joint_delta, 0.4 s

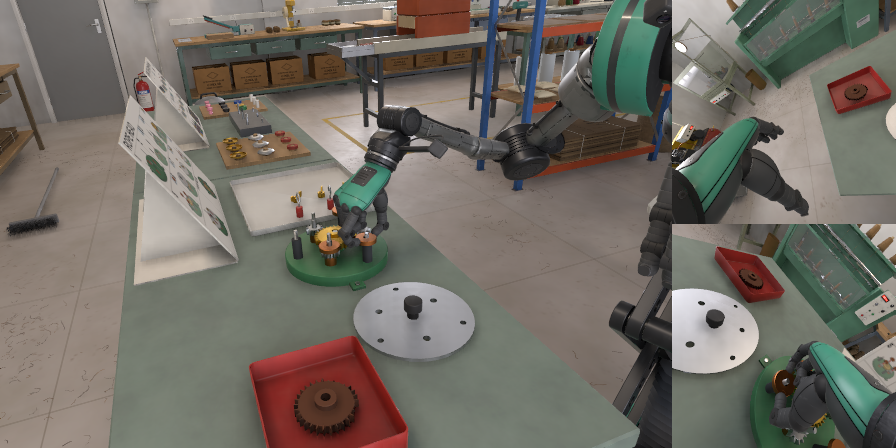R joints -9 37 35 117 51 -79 -10, 411 -456 56, 0 0 -100, 100 3 0, 19, tips 17 23 106, 17 70 107, 6 44 68, -10 40 60, -21 40 54. L joints 105 29 -78 115 65 -98 82, 460 1 264, 0 0 -100, -100 0 0, 96, tips 15 12 123, 21 -106 124, 4 -106 125, -13 -107 122, -28 -104 102. Torso joints 234. Camera 891 87 468, -54 -71 -46, -77 63 -6

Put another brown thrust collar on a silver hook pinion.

R518507512512507466508485t501510497i501491497m500500495r500501497l500501497 L499500500500500500500500
